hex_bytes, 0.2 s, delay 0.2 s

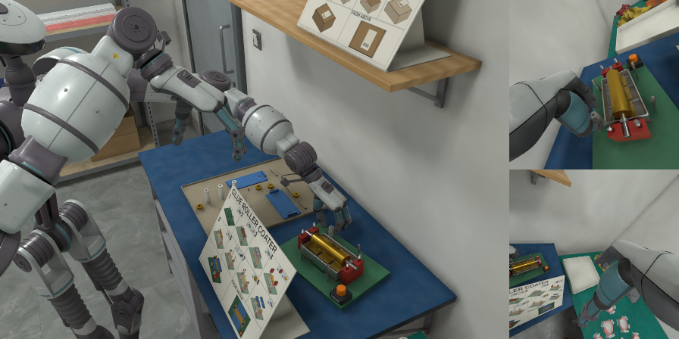R -125 473 809, 0 100 1, 93 0 -38, 119, tips 21 -14 152, 30 130 154, 6 130 155. L 191 1027 1171, 5 100 -3, -79 6 61, 28, tips 21 -34 153, 30 -82 155, 6 -83 155. Base. Camera 1118, -3 56 83, 100 6 0

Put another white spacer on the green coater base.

8008008008008008000008008008008008008008008008007E19737487F6815813C3A800800800800800800800800800800800800
